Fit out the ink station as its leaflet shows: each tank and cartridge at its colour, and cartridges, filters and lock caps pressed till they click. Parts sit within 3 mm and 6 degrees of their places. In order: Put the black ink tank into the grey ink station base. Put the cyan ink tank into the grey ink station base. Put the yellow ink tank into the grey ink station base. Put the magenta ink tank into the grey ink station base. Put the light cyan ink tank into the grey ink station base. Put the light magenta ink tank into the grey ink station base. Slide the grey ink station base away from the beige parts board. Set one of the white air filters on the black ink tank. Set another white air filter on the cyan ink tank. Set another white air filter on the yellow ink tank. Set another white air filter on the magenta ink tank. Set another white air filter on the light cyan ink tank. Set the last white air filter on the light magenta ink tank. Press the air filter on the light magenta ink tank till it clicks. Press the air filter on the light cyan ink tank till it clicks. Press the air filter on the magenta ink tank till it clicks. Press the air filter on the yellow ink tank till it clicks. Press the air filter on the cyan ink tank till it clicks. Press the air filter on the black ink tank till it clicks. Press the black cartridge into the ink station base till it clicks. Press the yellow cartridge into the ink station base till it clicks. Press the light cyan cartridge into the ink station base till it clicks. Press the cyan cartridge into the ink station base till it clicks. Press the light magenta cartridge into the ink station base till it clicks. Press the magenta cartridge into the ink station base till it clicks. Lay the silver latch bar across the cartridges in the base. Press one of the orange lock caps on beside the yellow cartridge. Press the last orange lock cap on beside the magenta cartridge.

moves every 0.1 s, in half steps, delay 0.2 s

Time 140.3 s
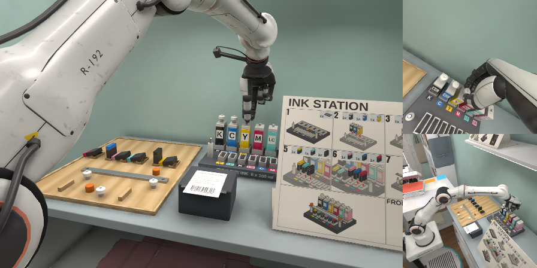C516 R539542471500600500528500596013t521549676i534585678m509582677r485561580l469560572e480468351

R499502498t501504499i499497499m500498500
R499504498t501500500i500499500m500499500
Rt500499500i500501500m500501500
R498494496t500499500i500502500m500502500
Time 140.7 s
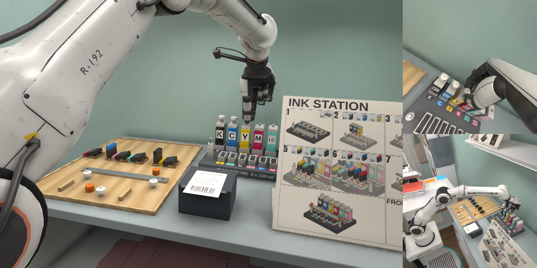C516 R539543471500600500528500596014t522548677i534586678m509582678r485561580l469560572e480469351

R491472491502502499500t499498500i500503500m500503500
R481448485502506499500t500497500i500503500m500504500
R460450469500510500500t500492500i500508500m500510500r500497504l501497503
R439474455498516501500t500491500m500510500r501496505l500498504
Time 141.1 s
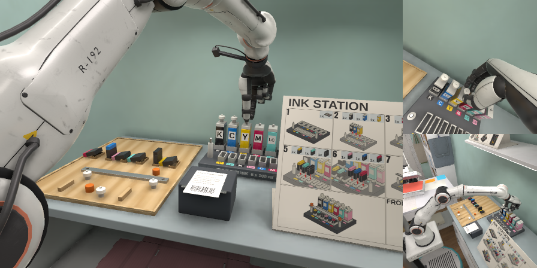C516 R537537469500600501530499595020t521546677i534589678m509585678r485561580l469560572e477465348

R424500442497522499500m500508500r500499507l501497508
R415514435499524498500t500497500r500499505l501500505
R414524432497524499500l501499503
R414528432497524499500r500500503l500500502
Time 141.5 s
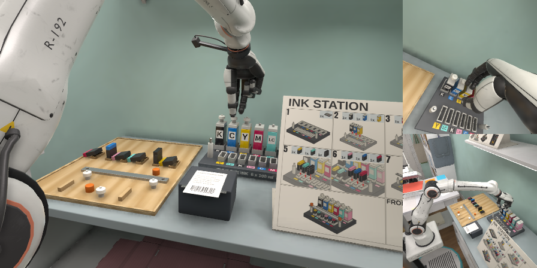C516 R522536458500600501544498590037t521537677i534596678m509595678r486558587l469556579e465452335

R412530433498524501500r500500503l500500502
R413528434496524502500r500500503l501500502
R412530433496524500500r500500503l501500502
R412530433496524500500r500500503l501500502
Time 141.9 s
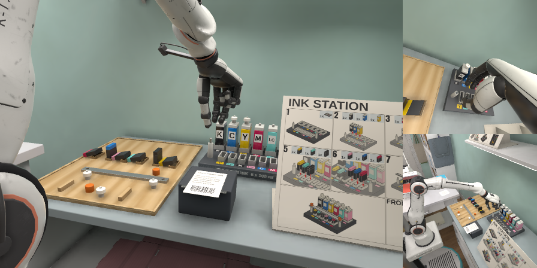C516 R503542444500600502560498580037t521537677i534596678m509596678r486557590l469556582e454445321

R414528432496524502500l500500502
R414528432496524502500l500499502
R414530432496526500500
R412530433496526500500
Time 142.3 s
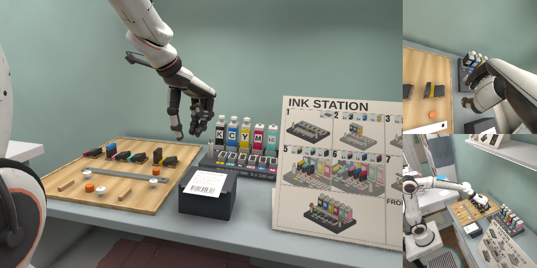C516 R487548431501600501572498569037t521537677i534596678m509596678r486557593l469556584e448442313

R412530433496524502500l501500500
R414530432496524502500
R414532432496524502500
R414530432496524502500
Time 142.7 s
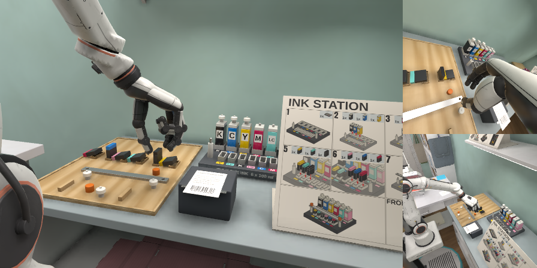C516 R465555415502600501585498552037t521537677i534596678m509596678r486557593l470555585e444441303

R415530433495524503500
R419530438496524505500
R430528446496520505500
R442524453495516503500
